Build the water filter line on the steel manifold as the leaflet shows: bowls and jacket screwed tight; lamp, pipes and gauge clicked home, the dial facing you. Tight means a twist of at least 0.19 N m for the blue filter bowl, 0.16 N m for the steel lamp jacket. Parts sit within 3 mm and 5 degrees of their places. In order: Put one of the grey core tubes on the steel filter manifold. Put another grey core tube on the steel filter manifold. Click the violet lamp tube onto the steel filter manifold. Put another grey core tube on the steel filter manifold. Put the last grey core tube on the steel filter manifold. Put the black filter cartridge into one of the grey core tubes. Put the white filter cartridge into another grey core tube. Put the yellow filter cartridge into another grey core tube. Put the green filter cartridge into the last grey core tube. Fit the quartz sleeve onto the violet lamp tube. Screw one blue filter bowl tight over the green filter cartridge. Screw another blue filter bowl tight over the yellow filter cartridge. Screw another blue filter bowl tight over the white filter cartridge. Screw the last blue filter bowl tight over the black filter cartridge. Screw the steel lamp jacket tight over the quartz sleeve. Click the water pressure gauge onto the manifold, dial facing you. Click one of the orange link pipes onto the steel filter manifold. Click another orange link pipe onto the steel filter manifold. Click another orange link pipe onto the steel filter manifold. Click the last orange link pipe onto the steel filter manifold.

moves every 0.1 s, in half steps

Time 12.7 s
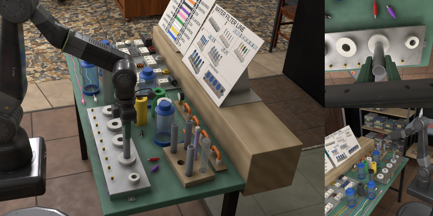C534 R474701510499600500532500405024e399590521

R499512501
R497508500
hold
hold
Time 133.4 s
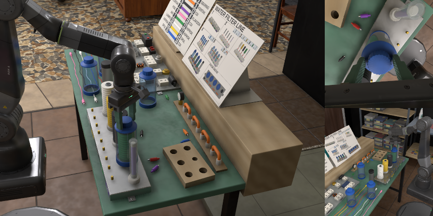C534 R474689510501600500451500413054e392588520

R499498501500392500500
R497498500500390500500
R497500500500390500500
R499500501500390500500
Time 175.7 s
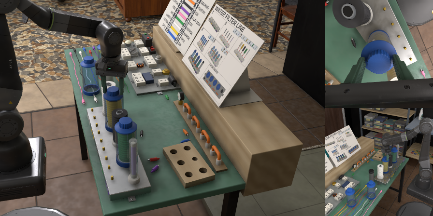C534 R458689559500600500400500506054e382586529

R500498500500398500500
R500498500500400500500
R497500500500400500500
R497500500500398500500
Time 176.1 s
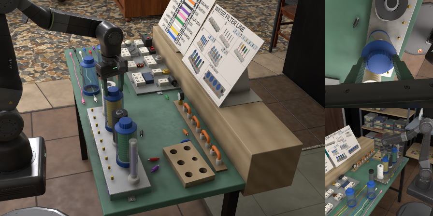C534 R458689560500600500425500434054e382586529

R499498499500398500500
R500498500500398500500
R500500500500398500500
R499500499500400500500
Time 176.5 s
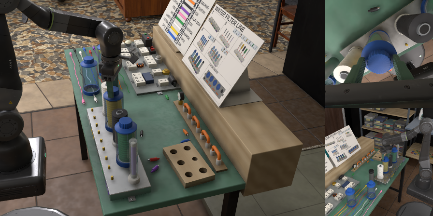C534 R458689560500600500493500400054e382586529

R499500499500406500500
R499500499500442500500
R500500500500480500500
hold
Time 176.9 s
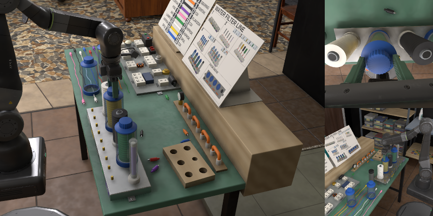C534 R458689560500600500537500407054e382586529

R499498499500500500483
hold
hold
hold
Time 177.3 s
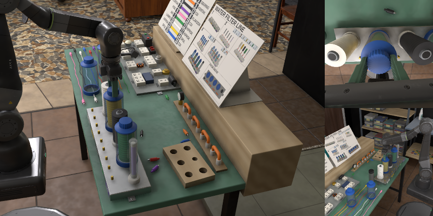C534 R458689559500600500537500407043e382586529

hold
hold
R500500500500508500492
R500500500500540500500
R500500500500574500500
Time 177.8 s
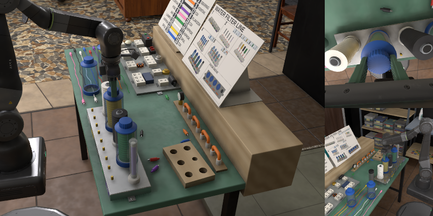C534 R458689559500600500517500401042e382586529

R500500500500590500500
R500500500500594500500
R500500500500594500500
R500500500500592500500
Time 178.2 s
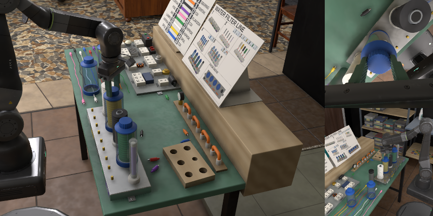C534 R458689559500600500448500414042e382586529

R500500500500592500500
R500500500500594500500
R500500500500594500500
R500500500500592500500
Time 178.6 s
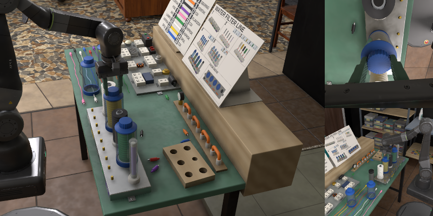C534 R458689559500600500405500469042e382586529

R500500500500584500500
R500500500500576500500
R500500500500562500500
R500500500500550500500
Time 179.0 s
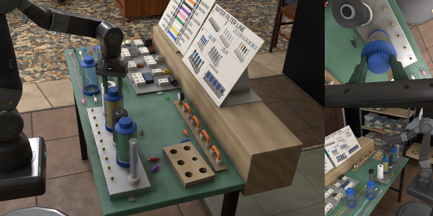C534 R458689559500600500402500521042e382586529

R500500500500542500500
R500500500500536500500
R500500500500530500500
R500500500500524500500
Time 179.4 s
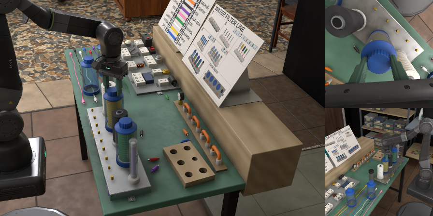C534 R458689560500600500410500543043e383586529

R499500499500514500500
R499500499
hold
hold
R499500499500506500520
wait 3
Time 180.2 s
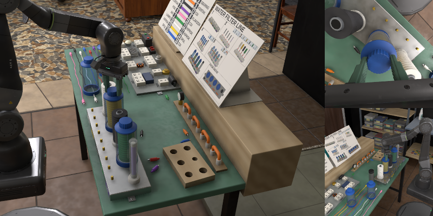C534 R458689560500600500411500546042e383586529

hold
hold
hold
hold
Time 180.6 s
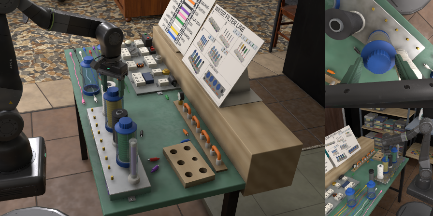C534 R458690559500600500412500548062e383586529

R499484499
R499470501500500500507
R496462504
R494462511501498499500
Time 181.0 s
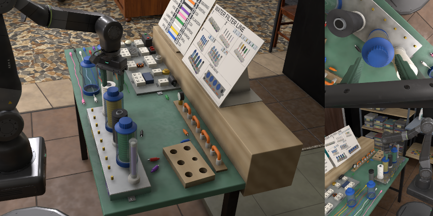C534 R457683560500600500412500548062e380586528

R486470529500490500500
R476482548500478500500
R470490565500460500500
R466494569500444500500
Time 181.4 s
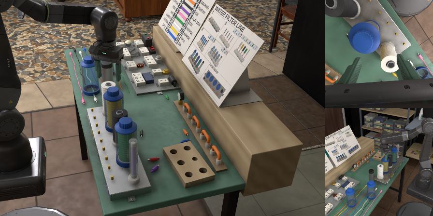C534 R452680572501600500403501526069e378586528

R466496569500434500500
R468496569501432501500
R468496569501432501500
R467496568503432500500
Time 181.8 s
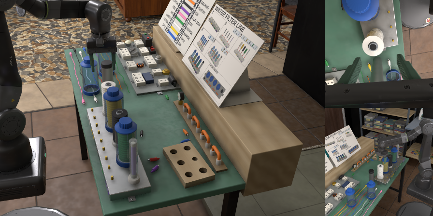C534 R444679587500600500403500474069e378586532

R467496568503432500500
R467496568500432500500
R467496571500434500500
R467496571503434500500
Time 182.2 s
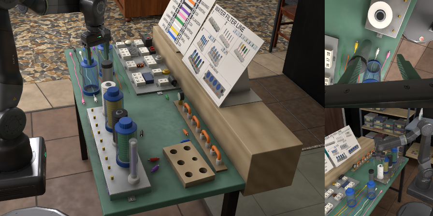C534 R437678603501600500429501430069e379587537

R467496568501432501500
R467496565500432500500
R467496568500432500500
R467496568501432501500
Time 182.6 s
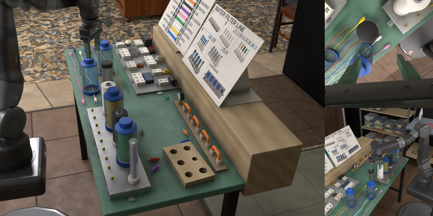C534 R430677618500600500474500403069e379589545

R467498568501432501500
R469502566501434501500
R470510562501444499500
R473518554501456499500
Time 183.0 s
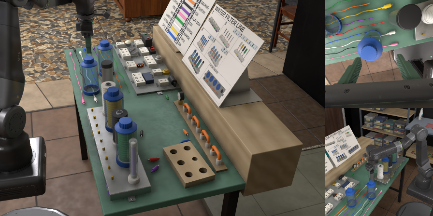C534 R423679633500600501520500402069e379592555

R481526539501470501500
R487532525501484501500
R492528512500494500500
R496522504
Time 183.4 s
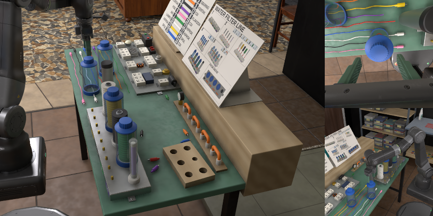C534 R420685638500600500531500405069e380594561

hold
R500502497
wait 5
R500498497
hold
hold
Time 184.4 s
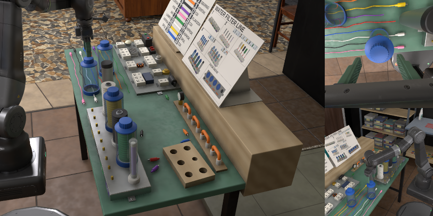C534 R420686638500600500531501405069e380595561

R500514497
R502528496500498500500
R502536496
R500538497
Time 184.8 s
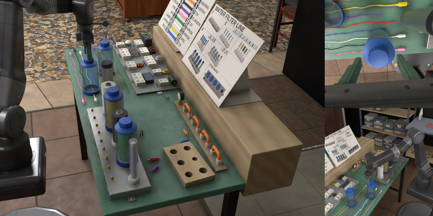C534 R421693638500600500531500405069e381595563

R500532497
R500522497501500499500
R500510497
hold
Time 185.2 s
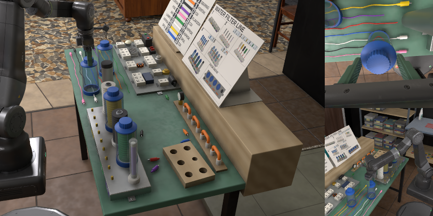C534 R421697638500600501531501405069e381596565

hold
R499498499500500500466
hold
hold
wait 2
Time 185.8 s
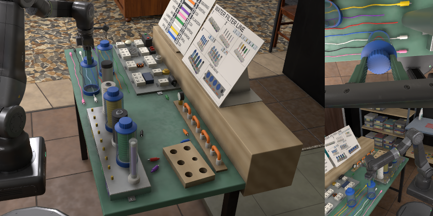C534 R421697638500600501531501405042e381596565

hold
R500498497500500500492
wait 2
R500484497500500500490
R500468497
R499444499500494500500
R499424499500486500500
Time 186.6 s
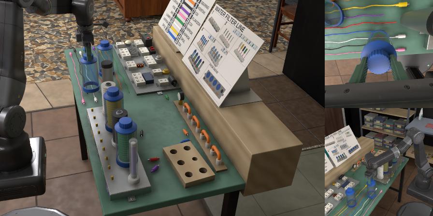C534 R421690638500600500533500406042e380595562

R499408499500468500500
R500402497500452500500
R500404497500448500500
R500412497500448500500
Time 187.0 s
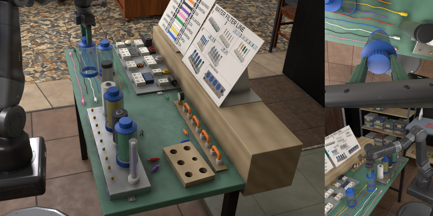C534 R421670638500600500561500421042e379593557

R503422494500450500500
R505430487500456500500
R508438482500460500500
R511442476500462500500
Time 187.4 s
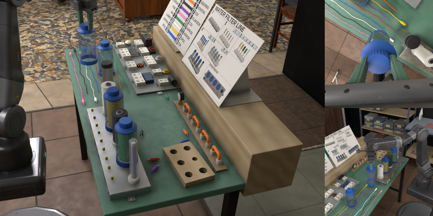C534 R422654636500600500584500446042e378591554

R514446471500462500500
R517450465501462499500
R520456457500460500500
R525458450500458500500
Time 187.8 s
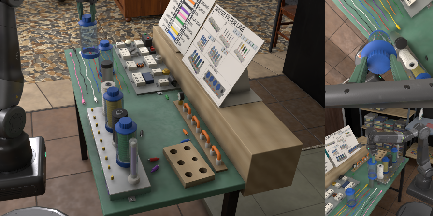C534 R426644629500600500597500474042e378590549

R528464442500454500500
R533470435500452500500
R536478429500450500500
R539482424500446500500
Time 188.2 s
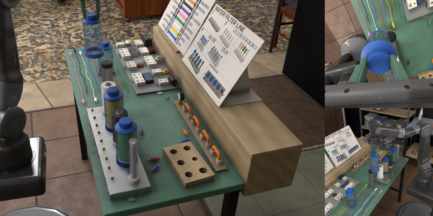C534 R433638615499600500599501510042e378588541

R539488421500444500500
R539494421499446499500
R538500425499450499500
R533506432500452500500
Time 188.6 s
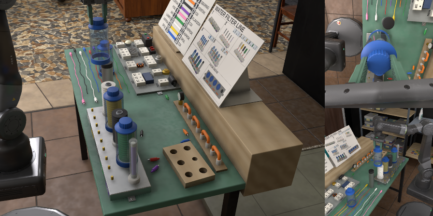C534 R442636599499600500587501549042e377586533

R530514441500458500500
R526520449500466500500
R522530459499474499500
R516536467499482499500
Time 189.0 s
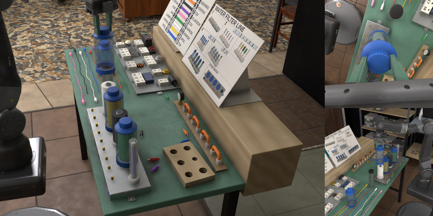C534 R448642587499600500571501571042e377586530

R510538478500488500500
R505538485
R502532493500498500500
R500520497
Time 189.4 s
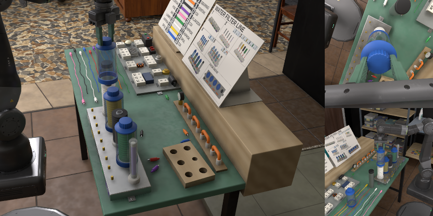C534 R450650584499600500566501575042e376586529

R499510499
hold
hold
hold
R499508499501500499500
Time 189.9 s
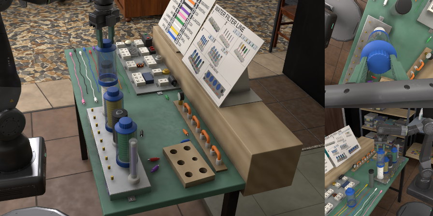C534 R450651584499600499566501575042e377586529

R497518500
R497528500
R499536499
R500554497
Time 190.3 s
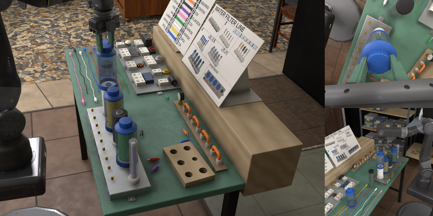C534 R449658584499600500566500575042e377586529

R500568497
R499574499
R499572499
R499562499
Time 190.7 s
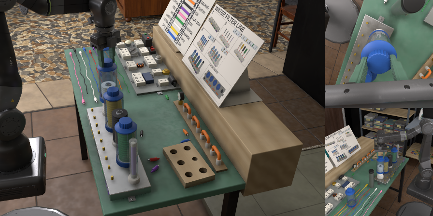C534 R450674584499600500566500575042e379586532

R499550499
R499538499
R499528499
R499520499
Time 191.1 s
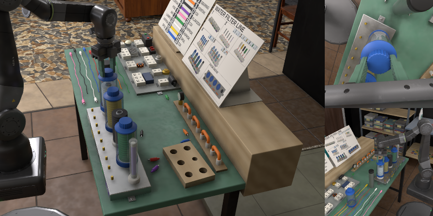C534 R450683584499600500566500575042e382587534

R499516499
R499516499
R499514499
hold
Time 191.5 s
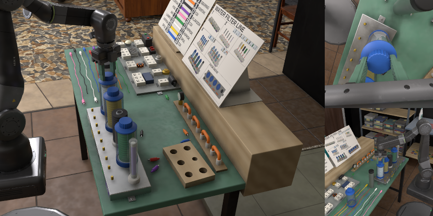C534 R449687584499600500566500575042e383587536

hold
R499502499500546500500
R499502499500590500500
R499502499500606500500
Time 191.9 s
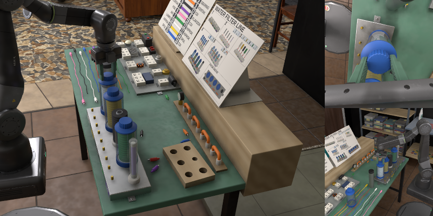C534 R449687584499600500587500549042e383587536

R499502499500608500500
R499502499500610500500
R499502499500610500500
R499502499500608500500
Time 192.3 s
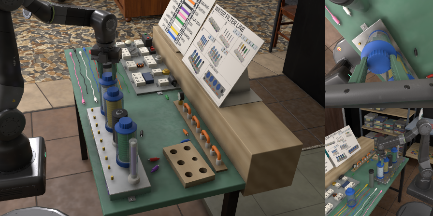C534 R450687584500600500595500469042e383587535

R499500499500608500500
R499500499500610500500
R499500499500608500500
R499500499500608500500
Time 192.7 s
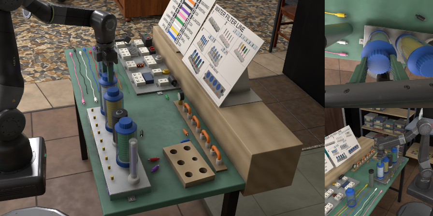C534 R450687584500600500542500409042e382587535

R499500499500608500500
R499500499500608500500
R499500499500608500500
R499500499500608500500
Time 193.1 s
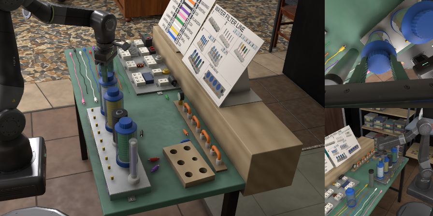C534 R450688584500600500462500408042e382587535

R499500499500606500500
R499500499500606500500
R499500499500608500500
R499500499500608500500
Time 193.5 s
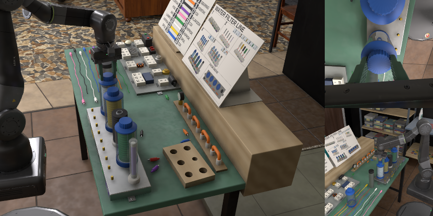C534 R450688584500600500406500465042e382587536

R499500499500608500500
R499500499500608500500
R499500499500600500500
R499500499500562500500
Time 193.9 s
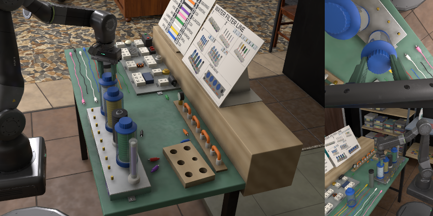C534 R449688584500600499410500543042e383587536

hold
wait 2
R499500499500500500511
hold
hold
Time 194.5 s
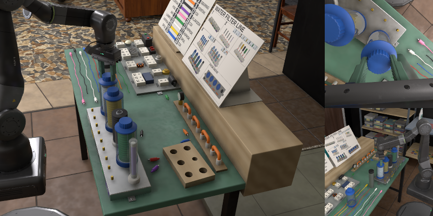C534 R449688584500600499414500551042e383587536

hold
hold
hold
R500498500500476500500
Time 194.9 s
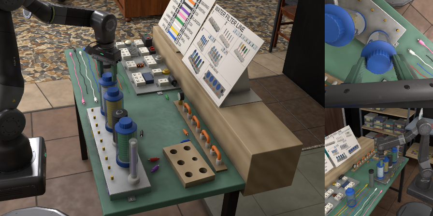C534 R449688584500600499413500549053e383587536

R500498500500430500500
R499500499500400500500
R500500497501392501500
R500498497501390501500
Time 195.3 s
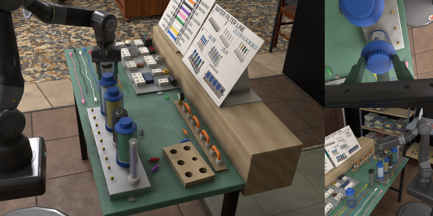C534 R450688584500600500403500477053e383587536

R499498499500390500500
R499498499500392500500
R499500499500392500500
R499500499500390500500
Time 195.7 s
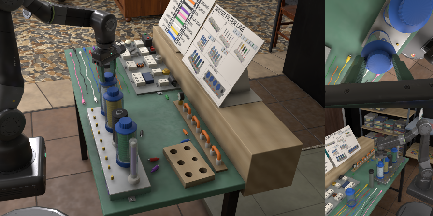C534 R449688584500600500451500413053e383587536

R499498499500390500500
R499498499500390500500
R500500500500390500500
R500500500500392500500
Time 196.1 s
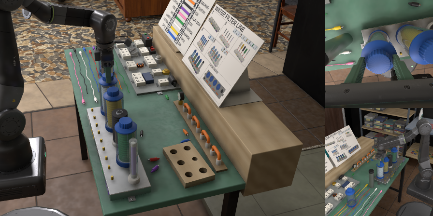C534 R449688584500600500533500406053e383587536

R500500497500392500500
R500498497500390500500
R499498499500390500500
R499500499500390500500
